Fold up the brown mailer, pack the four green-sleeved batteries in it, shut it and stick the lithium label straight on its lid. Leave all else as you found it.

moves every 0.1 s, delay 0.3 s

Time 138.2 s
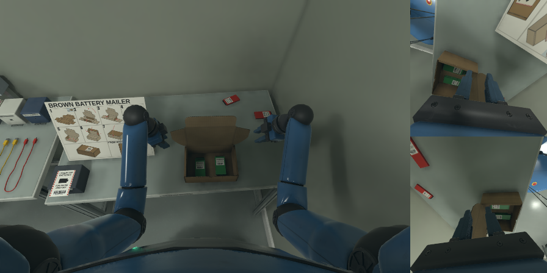C558 R560683359463590523502526403031e566654269 L463685352523596518471489595031e451655266 E500557

R499500511 L499496518509514497500
R499499507 L499498511505508498500
L499499504502502499500
hold
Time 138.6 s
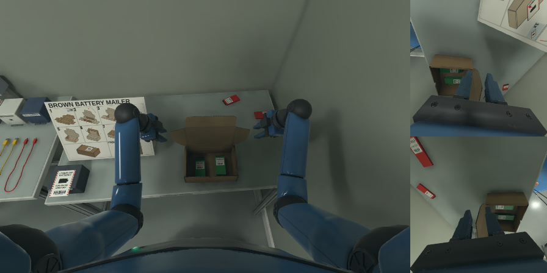C558 R560683364463590523503526403031e566651275 L461683360534591525494475597031e449654269 E500557

hold
hold
hold
R487501500499500497500 L514500500498500503500
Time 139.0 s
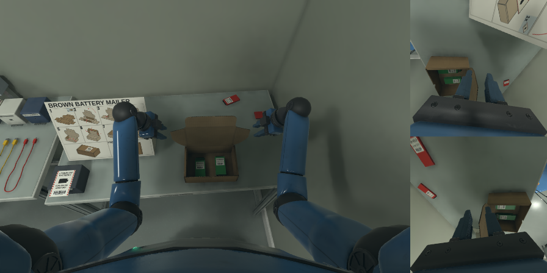C558 R559683365463590523503526403031e566651276 L461683361535590526496474596031e448653270 E500557

R475501500498501494500 L526501501497499506500
R471501499498502493500 L530501501497498507500
R474501498499502494469 L528500500498498506469
R484500495499503497500 L517499497499497503500
